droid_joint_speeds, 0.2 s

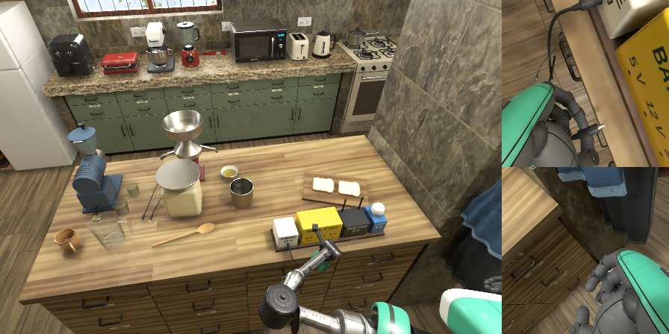R joints -10 102 23 135 96 -46 97, 420 -153 125, -5 78 -62, 82 -32 -47, 10, tips 17 29 106, 17 65 108, 7 44 74, -10 40 66, -21 39 59. L joints 54 111 -57 132 81 -60 166, 403 397 33, 66 -37 -65, 35 -61 70, 1, tips 19 -35 106, 19 -56 108, 7 -46 62, -10 -43 55, -22 -42 50. Torso joints 234. Base. Camera -351 436 1170, 69 28 -67, 37 -93 -1

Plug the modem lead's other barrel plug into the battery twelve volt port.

[0.00, 0.00, 0.00, 0.00, 0.00, 0.00, 0.00, 0.89, 0.000, 0.000, 0.000, 0.000, 0.000, 0.000, 0.000, 0.000, 0.000, 0.000, 0.000, 0.000, 0.000, 0.000, 0.000, -0.02, -0.33, 0.17, -0.45, 0.24, -0.24, -0.38, 1.00, 0.000, 0.000, 0.000, 0.000, 0.000, 0.000, 0.000, 0.000, 0.000, 0.000, 0.000, 0.000, 0.000, 0.000, 0.000, 0.000, 0.000, 0.000, 0.00]
